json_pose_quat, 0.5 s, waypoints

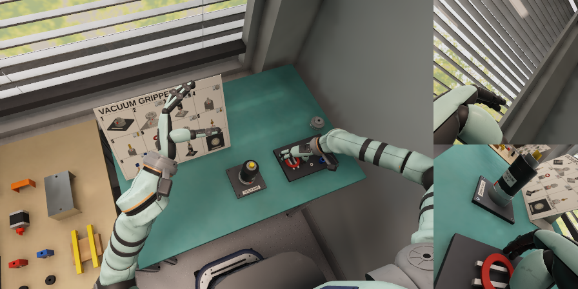R 433 -315 30, -1 0 -100, 50 87 -1, 65, tips 13 2 104, 18 79 106, 4 80 105. L 447 43 540, 15 -98 12, -93 -18 -31, 81, tips 13 10 103, 18 -89 104, 3 -89 105. Base. Camera 182 134 953, 40 -19 -90, -35 -93 4
{"right": {"position": [0.433, -0.315, 0.030], "rotation": [0.003, -0.257, -0.966, 0.002], "gripper": 0.065, "thumb": [0.013, 0.002, 0.104], "index": [0.018, 0.079, 0.106], "middle": [0.004, 0.080, 0.105]}, "left": {"position": [0.447, 0.043, 0.540], "rotation": [0.388, 0.429, -0.507, 0.639], "gripper": 0.081, "thumb": [0.013, 0.010, 0.103], "index": [0.018, -0.089, 0.104], "middle": [0.003, -0.089, 0.105]}, "base": [0.000, 0.000, 0.000]}

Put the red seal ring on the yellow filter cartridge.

{"right": {"position": [0.432, -0.315, 0.030], "rotation": [0.003, -0.258, -0.966, 0.002], "gripper": 0.055, "thumb": [0.013, 0.006, 0.104], "index": [0.018, 0.074, 0.106], "middle": [0.004, 0.073, 0.105]}, "left": {"rotation": [0.389, 0.429, -0.506, 0.639]}}
